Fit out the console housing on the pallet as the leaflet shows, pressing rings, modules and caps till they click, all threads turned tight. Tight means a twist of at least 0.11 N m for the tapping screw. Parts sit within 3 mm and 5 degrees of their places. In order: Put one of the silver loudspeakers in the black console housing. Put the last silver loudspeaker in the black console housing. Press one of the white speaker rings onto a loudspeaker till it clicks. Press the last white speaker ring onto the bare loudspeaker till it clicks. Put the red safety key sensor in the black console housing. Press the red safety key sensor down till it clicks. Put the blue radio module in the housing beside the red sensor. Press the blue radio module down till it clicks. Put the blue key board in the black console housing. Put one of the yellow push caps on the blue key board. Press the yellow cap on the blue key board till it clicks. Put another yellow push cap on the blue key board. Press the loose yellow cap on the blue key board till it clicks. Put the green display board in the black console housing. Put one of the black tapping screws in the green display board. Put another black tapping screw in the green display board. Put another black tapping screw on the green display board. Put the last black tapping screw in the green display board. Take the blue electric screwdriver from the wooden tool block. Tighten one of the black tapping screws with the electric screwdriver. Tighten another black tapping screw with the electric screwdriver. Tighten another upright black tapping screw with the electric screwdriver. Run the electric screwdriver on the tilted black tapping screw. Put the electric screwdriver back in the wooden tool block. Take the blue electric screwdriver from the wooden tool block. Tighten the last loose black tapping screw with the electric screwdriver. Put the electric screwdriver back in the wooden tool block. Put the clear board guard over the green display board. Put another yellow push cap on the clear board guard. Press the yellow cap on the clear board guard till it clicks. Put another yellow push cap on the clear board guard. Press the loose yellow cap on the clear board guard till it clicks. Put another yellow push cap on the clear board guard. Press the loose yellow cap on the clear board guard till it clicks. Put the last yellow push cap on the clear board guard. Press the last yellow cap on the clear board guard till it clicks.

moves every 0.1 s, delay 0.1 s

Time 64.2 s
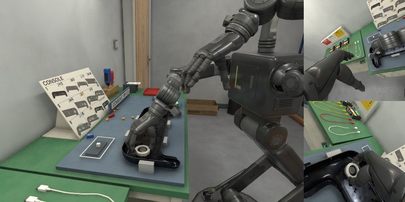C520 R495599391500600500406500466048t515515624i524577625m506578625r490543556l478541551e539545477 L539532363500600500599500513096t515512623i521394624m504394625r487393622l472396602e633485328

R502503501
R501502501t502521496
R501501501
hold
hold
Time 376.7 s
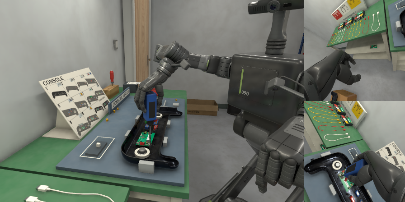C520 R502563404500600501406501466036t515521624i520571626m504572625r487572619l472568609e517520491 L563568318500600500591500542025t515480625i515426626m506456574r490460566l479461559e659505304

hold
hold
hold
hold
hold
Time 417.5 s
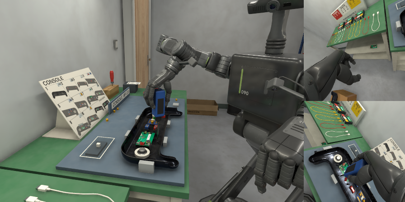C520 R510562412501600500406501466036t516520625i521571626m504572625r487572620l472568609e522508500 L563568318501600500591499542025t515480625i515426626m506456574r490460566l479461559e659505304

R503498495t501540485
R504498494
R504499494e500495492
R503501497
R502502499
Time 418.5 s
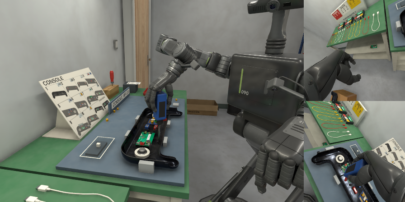C520 R511564409501600500406501466036t516520625i521571626m504572625r487572620l472568609e522508496 L563568318501600500591499542025t515480625i515426626m506456574r490460566l479461559e659505304

R499499503
R499498503
R499498503
R499498503
R499498503
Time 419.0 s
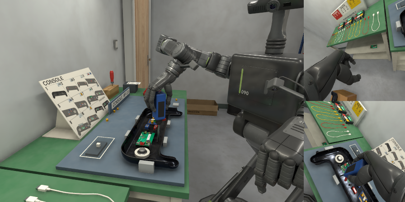C520 R511564410501600500406501466036t516520625i521571626m504572625r487572620l472568609e522508497 L563568318501600500591499542025t515480625i515426626m506456574r490460566l479461559e659505304

R499498503
R498498503
hold
R499498503
R499498503
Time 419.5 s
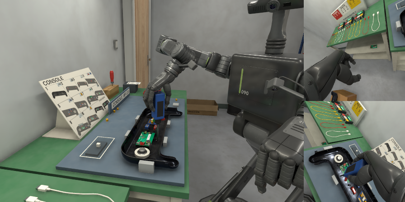C520 R510564411501600500406501466036t516520625i521571626m504572625r487572620l472568609e522508498 L563568318501600500591499542025t515480625i515426626m506456574r490460566l479461559e659505304

R499498503
R499498502
R499499502
hold
R500498502
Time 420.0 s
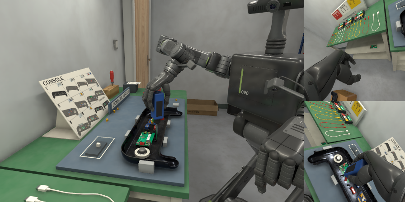C520 R509564412501600500406501466036t516520625i521571626m504572625r487572620l472568609e522509499 L563568318501600500591499542025t515480625i515426626m506456574r490460566l479461559e659505304

R501496501
R502494501t500540485m500490497
R504492503
R505491506
R504492506
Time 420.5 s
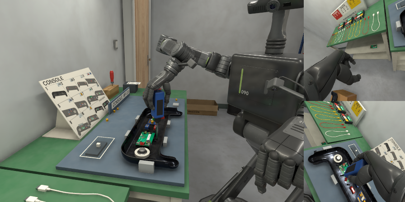C520 R510563412501600500406501466036t515520624i521571626m504572625r487572620l472568609e522508499 L563568318501600500591499542025t515480625i515426626m506456574r490460566l479461559e659505304

R502495504
hold
hold
hold
R501489501
R501480501
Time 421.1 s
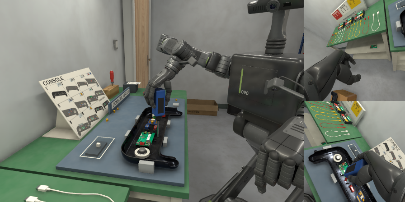C520 R510562413501600500406501466036t515520624i521571626m504572625r487572620l472568609e523507501 L563568318501600500591499542025t515480625i515426626m506456574r490460566l479461559e659505304

R500475501
R501478501
R501486501
hold
R500498501
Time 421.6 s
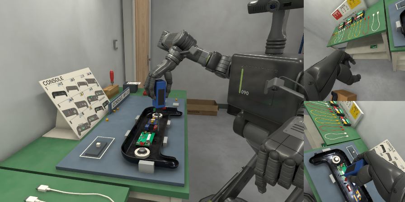C520 R511553413501600500406501466036t515520624i521571626m504572625r487572620l472568609e524504501 L563568318501600500591499542025t515480625i515426626m506456574r490460566l479461559e659505304

hold
hold
B498498502
B493492508
B486483516
B479473524
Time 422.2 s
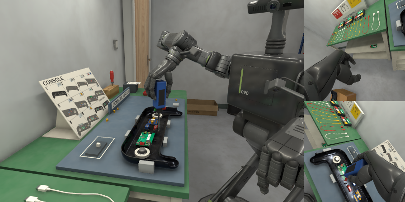C520 R511553413501600500407501464036t515520624i521571626m504572625r487572620l472568609e524504502 L565569319501600501590499543025t515480625i515426626m506456574r490460566l479461559e661505306

B472465532
B467458538
B464453542
B462450545
B461449547
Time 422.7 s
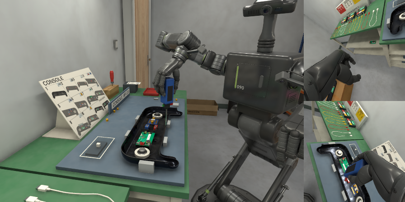C520 R521553426501600500412501452036t515520624i521571626m504572625r487572620l472568609e521504514 L587568339500600500584500555025t515480625i515426626m506456574r490460566l479461559e681505336

B461448547
B462450545
B465454542
B468459538
B473466531
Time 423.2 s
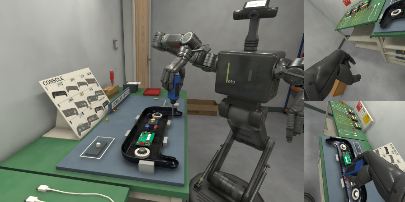C520 R530553443501600500422501437036t515520624i521571626m504572625r487572620l472568609e514504529 L611568370500600500572500569025t515480625i515426626m506456574r490460566l479461559e706505387

B480475523
B487483516
B494492508
hold
hold
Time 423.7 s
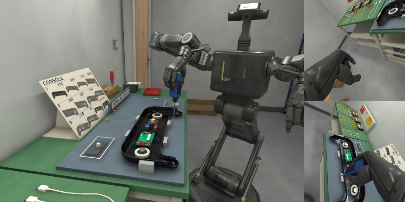C520 R532553448501600500426501433036t515520624i521571626m504572625r487572620l472568609e511504533 L616568379501600500569500573025t515480625i515426626m506456574r490460566l479461559e711505402

hold
hold
hold
hold
hold
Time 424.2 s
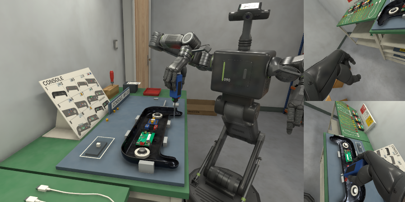C520 R532553447501600500426501433036t515520624i521571626m504572625r487572620l472568609e512504533 L616568378501600500569499573025t515480625i515426626m506456574r490460566l479461559e711505401

hold
R496487501
R491475504500501500500
R485461512500503500500
R481456523500504500500
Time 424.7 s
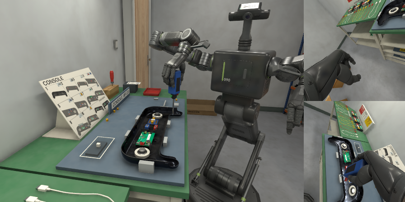C520 R530547447501600500425501434036t515520624i521571626m504572625r487572620l472568609e512503535 L616568378501600500569499573025t515480625i515426626m506456574r490460566l479461559e710505401

R475457532500506500500
R470465539500508500500
R466478543500509500500e501504541
R463487546500509501500e501510544
R462494547500509501500e502514543
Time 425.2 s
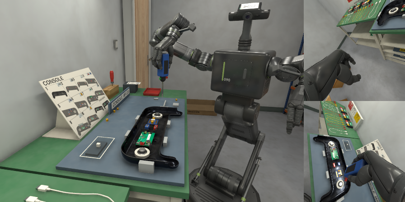C520 R516531464501600500417501444036t515520624i521571626m504572625r487572620l472568609e513501550 L616568378500600500569499573025t515480625i515426626m506456574r490460566l479461559e711505401

R462497547500509500500
R463499547501510500500
R463499546501510500500
R463498546500510500500
R462498546500509500500
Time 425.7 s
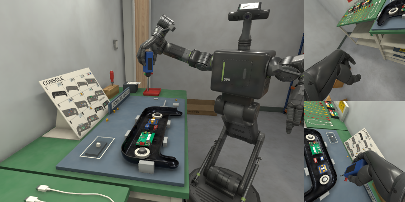C520 R495530490501600499409501459036t515520624i521571626m504572625r487572620l472568609e515513574 L616568378501600500569499573025t515480625i515426626m506456574r490460566l479461559e711505401

R462498547500510501500
R463498546501510501500
R463498545501510500500
R463498545500509500500
R463498545500509501500
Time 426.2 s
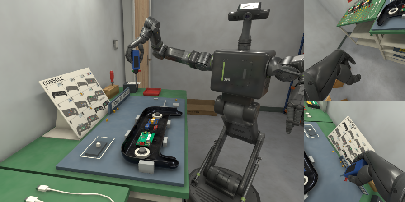C520 R477530511501600499403501474036t515520624i521571626m504572625r487572620l472568609e518520583 L616568378501600500569499573025t515480625i515426626m506456574r490460566l479461559e711505401

R463499546500510501500
R462498546501510500500
R463498545501510500500
R462498545500510501500
R463498544500509501500
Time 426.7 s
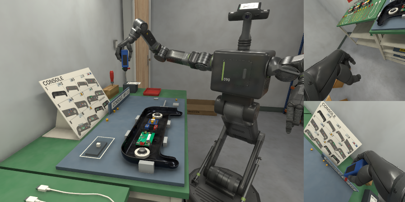C520 R458531535501600499400501490036t515520624i521571626m504572625r487572620l472568609e521525589 L616568378501600500569500573025t515480625i515426626m506456574r490460566l479461559e710505401

R463498545500509501500
R464497544501510501500e500494498
R463498544501510500500
R463496543500510501500
R463498544500509501500
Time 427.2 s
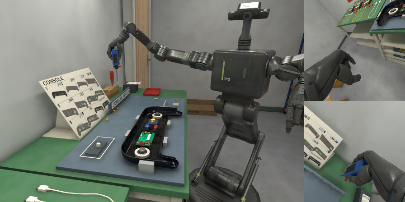C520 R439531558501600499400502507036t515520624i521571626m504572625r487572620l472568609e521524589 L616568378501600500569500573025t515480625i515426626m506456574r490460566l479461559e710504401

R463498543501509501500t502540485i498478493r502491497
R464505542501509501500
R466514539501509501500
R472528532501508501500
R480538523501506501500
